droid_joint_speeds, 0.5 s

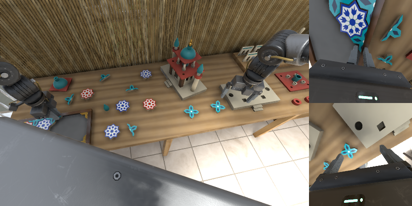R joints 98 21 -124 78 -61 13 -35, 601 -240 87, 0 0 -100, 5 -100 0, 110. L joints 94 93 -121 114 -65 -10 47, 276 566 41, 0 -1 -100, 88 47 -1, 18. Torso joints 719. Base. Head 17 57. Camera 117 21 641, 51 16 -84, 30 -96 0

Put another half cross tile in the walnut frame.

[0.00, 0.00, 0.00, 0.00, 0.00, 0.00, 0.00, 0.00, 0.07, -0.37, 0.21, 0.18, -0.26, 0.09, 0.58, 0.78, 0.000, 0.000, 0.000, 0.000, 0.00, 0.00]
